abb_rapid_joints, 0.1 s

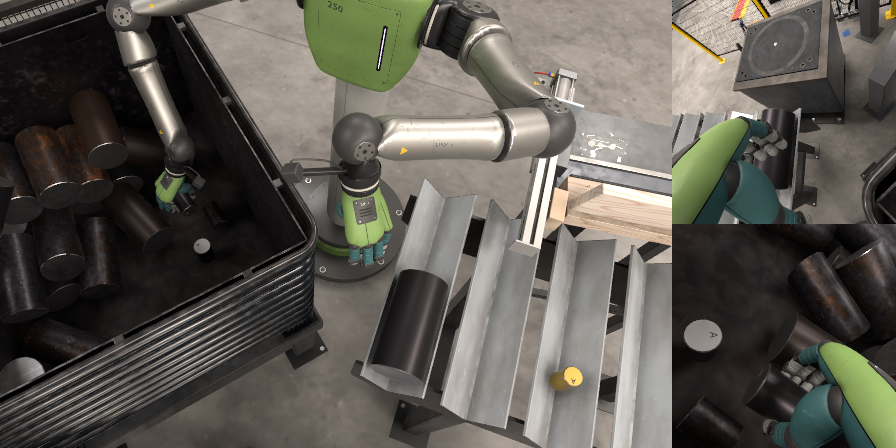R joints 67 57 -124 93 31 -40 108, 432 -372 139, -21 13 -97, 85 -46 -25, 43, tips 16 19 124, 21 77 125, 4 77 125, -12 77 121, -28 88 110. L joints 112 34 -91 90 85 -103 92, 570 166 670, -20 -16 -97, -74 -62 25, 76, tips 15 -1 125, 21 -92 126, 4 -92 125, -12 -93 121, -28 -94 107. Camera 936 250 1492, -41 -12 -90, -38 92 5
T_ROB_R: MoveAbsJ [66.8,56.8,-123.6,92.6,31.2,-40.0,107.6], vmax, fine, tool0;
T_ROB_R: g_MoveTo 42.8;
T_ROB_R: Set_thumb [15.7,18.8,124.3];
T_ROB_R: Set_index [20.5,76.6,125.2];
T_ROB_R: Set_middle [4.1,76.7,125.4];
T_ROB_R: Set_ring [-12.4,77.0,121.4];
T_ROB_R: Set_little [-27.5,88.0,109.6];
T_ROB_L: MoveAbsJ [111.6,34.0,-91.1,89.6,85.3,-103.1,92.1], vmax, fine, tool0;
T_ROB_L: g_MoveTo 76.3;
T_ROB_L: Set_thumb [15.2,-1.2,124.7];
T_ROB_L: Set_index [21.2,-92.5,125.5];
T_ROB_L: Set_middle [4.1,-92.4,125.4];
T_ROB_L: Set_ring [-12.4,-93.0,121.4];
T_ROB_L: Set_little [-28.0,-94.2,107.4];

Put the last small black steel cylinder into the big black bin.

T_ROB_R: MoveAbsJ [60.2,56.8,-122.1,88.4,27.2,-36.4,111.2], vmax, fine, tool0;
T_ROB_R: g_MoveTo 27.6;
T_ROB_R: Set_thumb [16.0,48.8,115.3];
T_ROB_R: Set_index [20.1,57.8,121.3];
T_ROB_R: Set_middle [4.6,66.1,122.5];
T_ROB_R: Set_ring [-12.7,72.7,120.8];
T_ROB_R: Set_little [-27.7,89.1,109.6];
T_ROB_L: MoveAbsJ [111.6,34.1,-91.0,89.6,85.4,-103.1,92.1], vmax, fine, tool0;
T_ROB_L: g_MoveTo 76.2;
T_ROB_L: Set_index [21.2,-92.3,125.6];
T_ROB_L: Set_middle [4.1,-92.9,125.4];
T_ROB_L: Set_ring [-12.4,-93.2,121.4];
T_ROB_L: Set_little [-28.0,-94.2,107.5];
